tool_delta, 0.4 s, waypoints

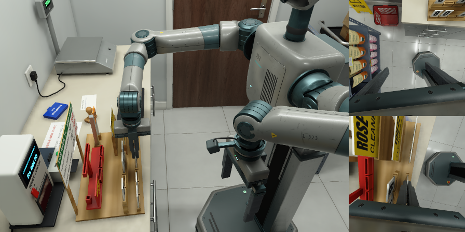R -146 855 779, 0 100 -1, 99 0 14, 3. L 171 653 456, 0 100 0, -27 0 96, 128. Base. Camera 937, 1 64 77, 100 -1 0

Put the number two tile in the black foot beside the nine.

R510502435500500500497 L500500500500500500500 B500500500
